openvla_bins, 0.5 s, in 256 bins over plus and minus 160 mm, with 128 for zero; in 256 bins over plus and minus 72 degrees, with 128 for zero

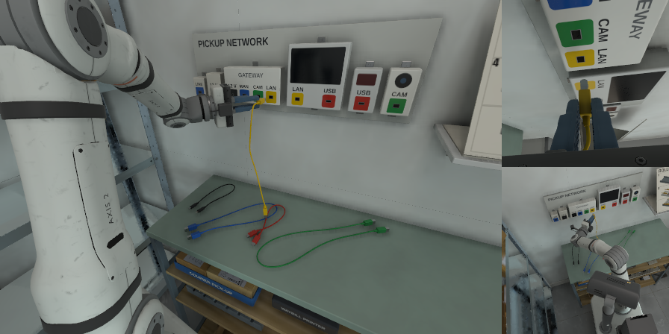R 11 -190 654, 95 -19 24, -4 -86 -52, 12. Base. Camera 549, -4 -87 -49

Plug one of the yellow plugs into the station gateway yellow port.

140 122 140 126 127 127 0 128 128 128
